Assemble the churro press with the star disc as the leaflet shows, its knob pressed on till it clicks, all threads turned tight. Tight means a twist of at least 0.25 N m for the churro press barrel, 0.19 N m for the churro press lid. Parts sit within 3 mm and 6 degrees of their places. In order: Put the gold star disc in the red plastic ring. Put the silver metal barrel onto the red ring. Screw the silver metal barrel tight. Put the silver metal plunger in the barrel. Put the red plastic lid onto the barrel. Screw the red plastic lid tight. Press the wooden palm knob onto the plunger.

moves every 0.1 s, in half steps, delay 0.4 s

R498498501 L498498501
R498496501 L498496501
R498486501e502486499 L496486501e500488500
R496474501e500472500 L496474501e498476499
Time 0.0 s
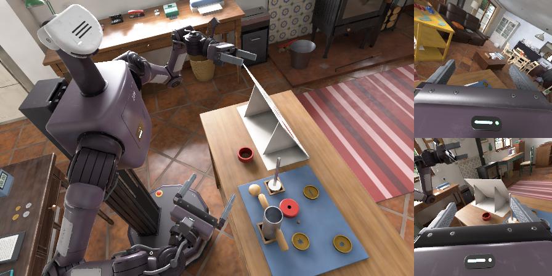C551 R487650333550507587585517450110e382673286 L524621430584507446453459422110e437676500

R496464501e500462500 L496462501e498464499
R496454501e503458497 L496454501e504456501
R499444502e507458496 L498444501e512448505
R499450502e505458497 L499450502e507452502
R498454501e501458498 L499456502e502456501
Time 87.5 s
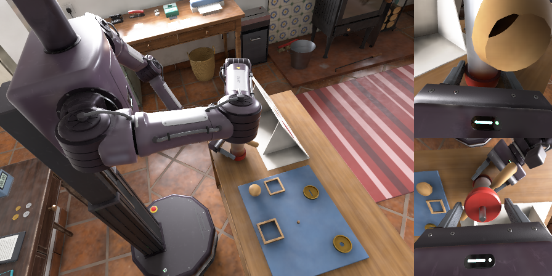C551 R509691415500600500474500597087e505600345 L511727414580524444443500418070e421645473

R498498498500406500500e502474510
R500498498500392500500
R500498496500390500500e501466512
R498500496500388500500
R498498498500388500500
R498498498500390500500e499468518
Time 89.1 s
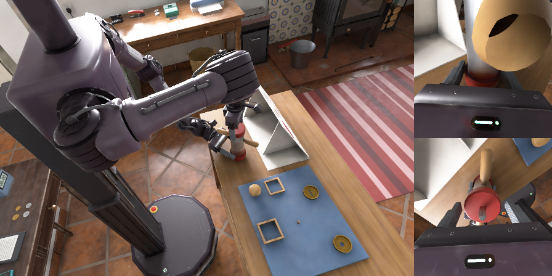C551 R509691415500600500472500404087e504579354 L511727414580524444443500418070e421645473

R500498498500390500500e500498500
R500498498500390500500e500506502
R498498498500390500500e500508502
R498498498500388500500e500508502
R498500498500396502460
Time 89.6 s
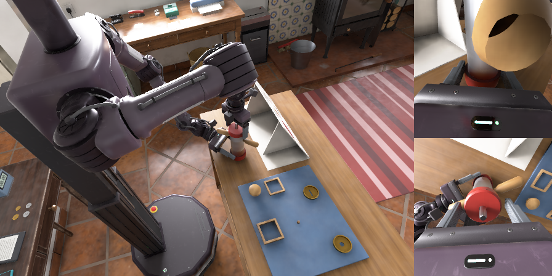C551 R509691415500600500570500428087e503576355 L511727414580524444443500418070e421645473

R500500498500438502460
R500498498500480500460
hold
hold
R498498498502500500460
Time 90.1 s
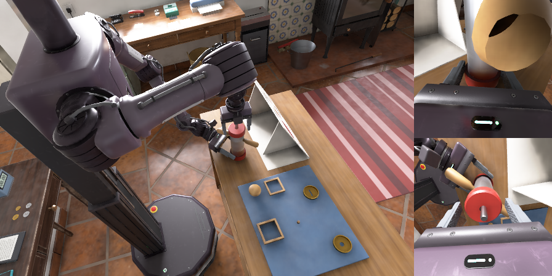C551 R509692415500600500598500519087e503576356 L511727414580524444443500418070e421645473

R498498498502508500490
R498498498500546500490
R498498498500586500490
R498498498500604498500
R498498498500608498500
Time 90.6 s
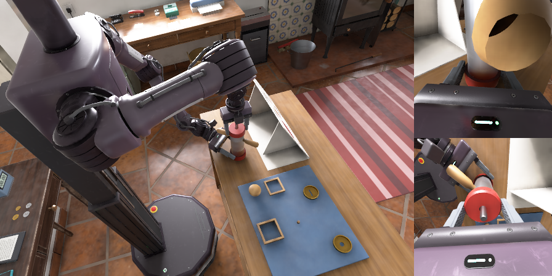C551 R509691415500600500598500522069e503575356 L511727414580524444443500418070e421645473

R498500498500608498500
R500500498500608500500
R500500498500608498500
R498500496500608498500
R498500496500608498500
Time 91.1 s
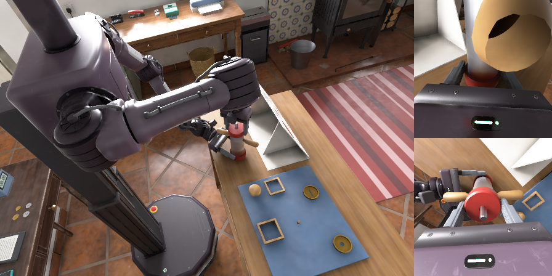C551 R509692415500600500581500441069e505582352 L511727414580523444443500418070e421645473

R498500498500606500500
R498498498500606500500e498526498
R498498498500608500500
R498498498500608500500e498514500
R498498496500608500500e498508504
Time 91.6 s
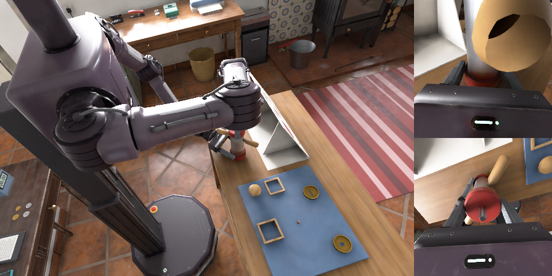C551 R509692415500600500490500400069e506592347 L511727414580524444443500418070e421645473

R498498496500608500500e500496506
R498500496500608500500e500498506
R498500498500608500500e498504506
R498498496500608500500e498508504
R498500496500608500500e498504504
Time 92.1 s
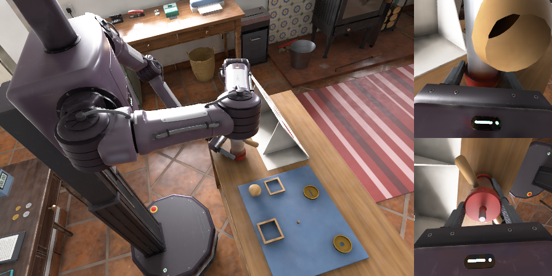C551 R509692415500600500409501458069e506598346 L511727414580524444443500418070e421645473

R498500498500608500500e500496506
R498500498500608500500e500498504
R498498498500602500518
R498498498500576500500
R498498496500544500500
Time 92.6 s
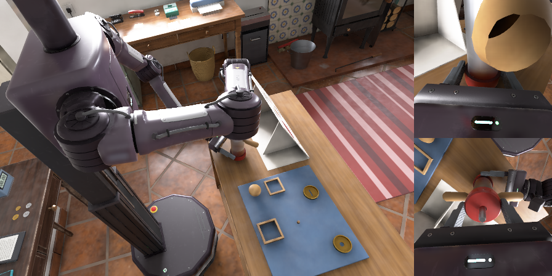C551 R509692415500600500417500556069e506598346 L511727414580524444443500418070e421645473

R498500496500520500500
hold
hold
hold
hold
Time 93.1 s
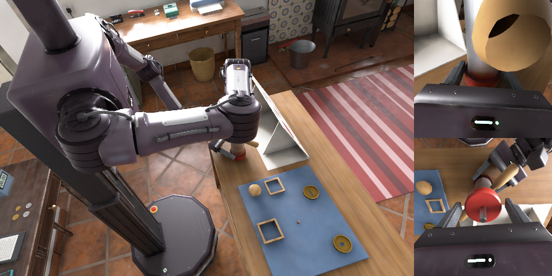C551 R509692415500600500473500596087e505600345 L511727414580524444443500418070e421645473

hold
R498498498500450500500
R498498498500402500500e502474510
R500498498500386500500
R500498498500384500500
R498498498500384500500e501466514
R498498498500384500500
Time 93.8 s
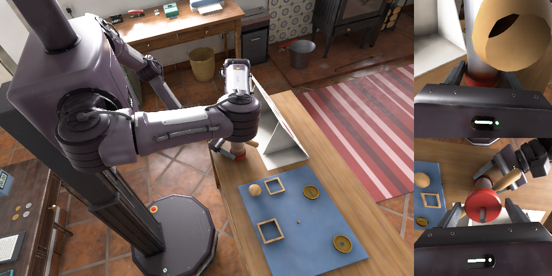C551 R509692415500600500450500586087e505600346 L511727414580524444443500418070e421645473

R498498496500386500500
R498498496500386502500e495466514
R500500498500384500500
R500500498500384500500
R498498498500384500500e491464522
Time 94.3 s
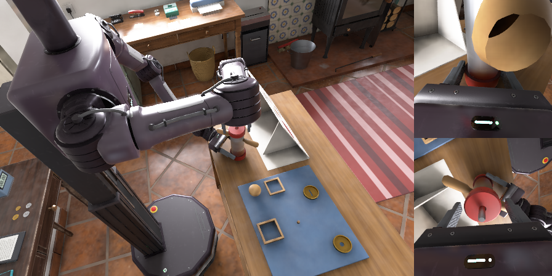C551 R509692415501600500400501494087e506591349 L511727414580524444443500418070e421645473

R498498498500384500500
R500498496500384500500
R500498496500384500500e493482512
R498498498500386500500e498494504
R498498498500386502500e500500500
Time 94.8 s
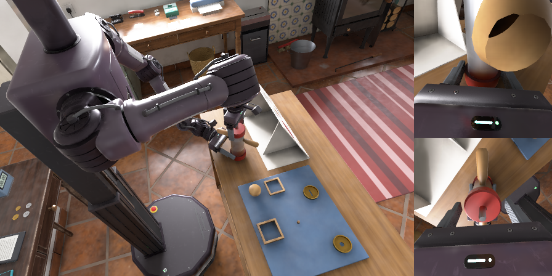C551 R509692415500600500462500408087e504581353 L511727414580524444443500418070e421645473

R500498498500384502500e500502500
R500500498500384500500e502506498
R498500498500384500500e500504502
R498498498500384500500e500500500
R498498498502384500500e498498504
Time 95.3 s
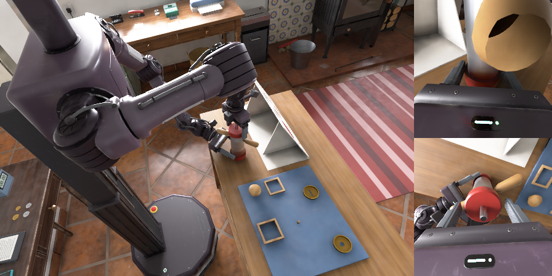C551 R509692415500600499565500424087e503576356 L511727414580524444443500418070e421645473

R500498498500394502478e500500500
R500500496500434500500
R498500496
R498498498500496500500
R498498498
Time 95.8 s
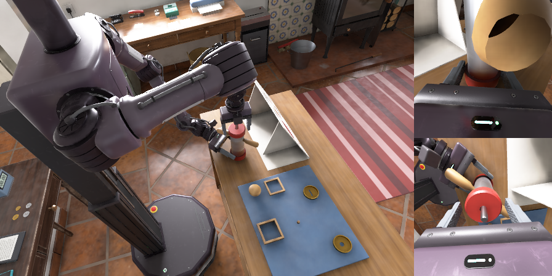C551 R509692415500600500597500524087e503576356 L511727414580524444443500418070e421645473

hold
R498500498500508500500
R498500498500546500500
R498500498500588500500
R498500498500606500500
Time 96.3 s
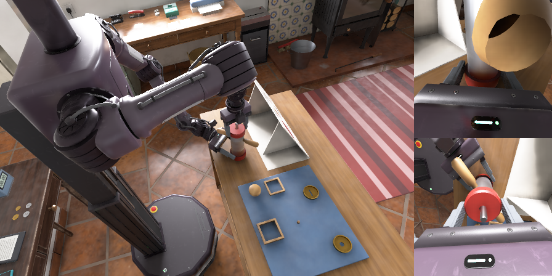C551 R509692415500600500590500543069e503576356 L511727414580524444443500418070e421645473

R498500498500608500500
R498500498500608500500
R498500498502608500500
R498500498500608498500
R498500498500606500500
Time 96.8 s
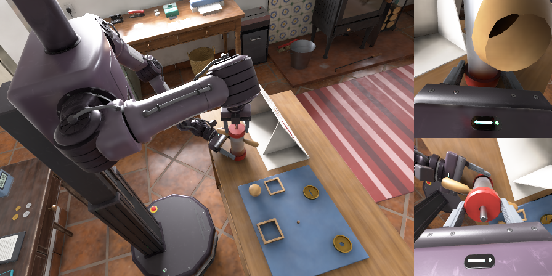C551 R509692415500600500598500478069e504581353 L511727414580524444443500418070e421645473

R498500498500608500500
R498500498500608498500
R498500498500608498500
R498500496500608500500e496526496
R498500496500608500500e498508500
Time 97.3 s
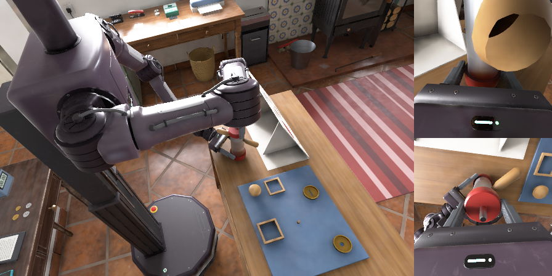C551 R509692415500600500532500405069e506591348 L511727414580524444443500418070e421645473

R498500496500608500500e500498504
R498500498500608500500e500498504
R498500498500606500500
R498500496500606500500e498506502
R498500496500608500500e500494506
